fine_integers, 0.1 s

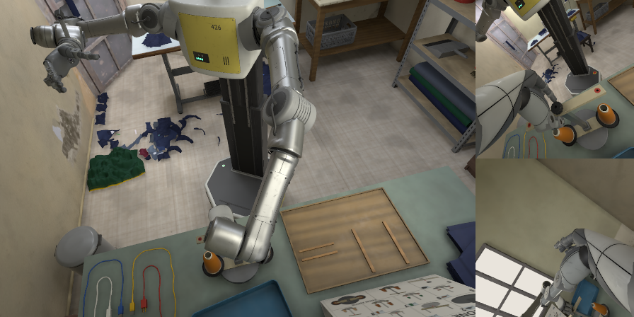R 533 -183 700, 23 97 8, 97 -22 -5, 104, tips 9 -10 133, 25 112 135, 7 113 135, -11 113 131. L 672 274 305, 0 2 -100, 79 62 1, 22, tips 14 -24 134, 16 -78 135, 7 -47 80, -11 -43 71. Base. Camera 965 495 1104, -54 -29 -79, -37 92 -9
53264,-18328,69974,-13309,-10003,-13775,10370,876,-995,13308,2489,11223,13493,653,11267,13535,-1139,11306,13135,67225,27398,30465,-13715,-28148,-290,2209,1418,-2392,13418,1605,-7768,13546,677,-4674,8028,-1068,-4320,7149,0,0,0

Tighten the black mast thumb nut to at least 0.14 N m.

53236,-18295,69991,-13310,-10010,-13787,10370,877,-993,13309,2491,11221,13493,655,11266,13535,-1140,11305,13136,67158,27517,30478,-6116,-30805,-45,2187,1397,-2376,13418,1584,-7741,13543,670,-4692,8058,-1067,-4321,7159,-3,1,3
